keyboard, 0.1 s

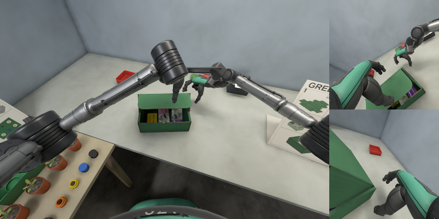R 138 486 507, -29 96 -4, -56 -14 82, 75, tips 15 2 124, 24 92 126, 7 92 125, -10 40 66, -21 39 60. L 40 317 359, 2 99 14, -10 14 -99, 73, tips 15 -3 124, 24 -91 125, 6 -90 125, -10 -40 66, -22 -39 60. Base. Head -3 46. Camera 576, 0 77 64, 100 0 0

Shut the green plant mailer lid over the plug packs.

R> a2 f1 s1 L> d3 r1 w1
